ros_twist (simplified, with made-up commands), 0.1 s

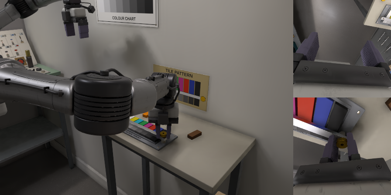R 434 -495 45, 0 0 -100, 61 -80 0, 22. L 448 -11 331, 0 0 -100, 0 -100 0, 94. Base. Camera -92 -922 464, 67 63 -39, 68 -73 -3

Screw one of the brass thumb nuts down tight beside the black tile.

right_twist: {linear: {x: 0.000, y: 0.000, z: 0.000}, angular: {x: 0.00, y: 0.00, z: 0.00}}
right_gripper: {position: 0.037}
left_twist: {linear: {x: 0.000, y: 0.000, z: 0.000}, angular: {x: 0.00, y: 0.00, z: 0.00}}
left_gripper: {position: 0.094}
cmd_vel: {linear: {x: 0.000, y: 0.000}, angular: {z: 0.00}}
